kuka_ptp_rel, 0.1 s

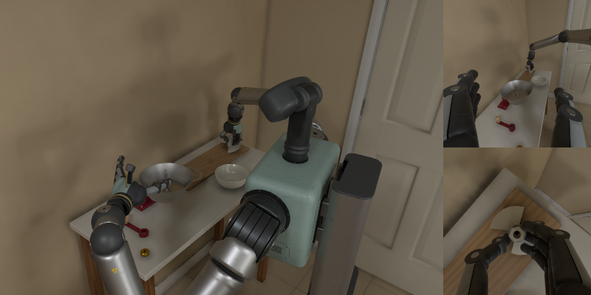R joints 106 70 -123 68 -62 -8 -125, 559 -700 70, 23 -34 -91, -83 -56 0, 17, tips 0 -17 144, 23 17 146, 0 18 147, -23 12 145. L joints 19 44 18 132 -66 25 156, 450 138 378, 28 -96 -7, -94 -26 -21, 126, tips 0 76 145, 23 -74 147, 0 -74 147, -23 -74 147. Torso joints 721. Base. Camera -158 891 1010, 38 -78 -49, -89 -45 4

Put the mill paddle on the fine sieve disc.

R: PTP_REL {A1 0.74, A2 0.00, A3 0.24, A4 -0.08, A5 -0.90, A6 -0.03, A7 -0.26}
R: GRIP(2.2)
L: PTP_REL {A1 -0.04, A2 0.00, A3 0.05, A4 0.02, A5 0.00, A6 0.02, A7 0.00}
